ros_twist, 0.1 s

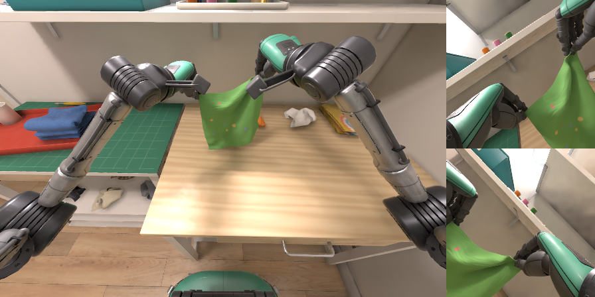R 586 -102 303, 68 3 -73, 69 29 66, 0, tips 15 44 124, 22 51 126, 5 49 125, -13 47 122, -28 49 109. L 583 78 248, 51 -18 -84, -84 12 -53, 0, tips 14 -44 124, 23 -51 126, 3 -45 124, -12 -47 122, -27 -49 109. Base. Head 0 36. Camera 169 0 457, 68 0 -73, 0 -100 0

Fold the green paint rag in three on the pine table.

right_twist: {linear: {x: 0.010, y: -0.006, z: -0.043}, angular: {x: -0.14, y: -0.02, z: 0.00}}
right_gripper: {position: 0.000}
right_thumb: {thumb_x: 0.000, thumb_y: 0.000, thumb_z: 0.000}
right_index: {index_x: 0.000, index_y: 0.000, index_z: 0.000}
right_middle: {middle_x: 0.000, middle_y: 0.000, middle_z: 0.000}
right_ring: {ring_x: 0.000, ring_y: 0.000, ring_z: 0.000}
right_little: {little_x: 0.000, little_y: 0.000, little_z: 0.000}
left_twist: {linear: {x: 0.019, y: 0.044, z: 0.080}, angular: {x: 0.44, y: -0.44, z: 0.07}}
left_gripper: {position: 0.000}
left_thumb: {thumb_x: 0.000, thumb_y: 0.000, thumb_z: 0.000}
left_index: {index_x: 0.000, index_y: 0.000, index_z: 0.000}
left_middle: {middle_x: 0.000, middle_y: 0.000, middle_z: 0.000}
left_ring: {ring_x: 0.000, ring_y: 0.000, ring_z: 0.000}
left_little: {little_x: 0.000, little_y: 0.000, little_z: 0.000}
cmd_vel: {linear: {x: 0.000, y: 0.000}, angular: {z: 0.00}}
head: {pan: 0.00, tilt: 0.00}
